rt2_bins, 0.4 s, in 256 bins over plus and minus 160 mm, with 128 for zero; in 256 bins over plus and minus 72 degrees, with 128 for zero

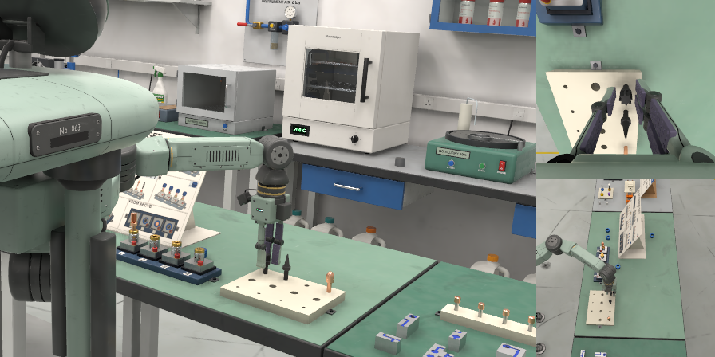R 821 -138 59, -1 0 -100, 97 -23 -1, 30. Base. Camera -605 -614 584, 92 31 -22, 34 -94 7

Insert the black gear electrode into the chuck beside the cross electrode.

0 128 128 128 128 128 128 235 128 128 128
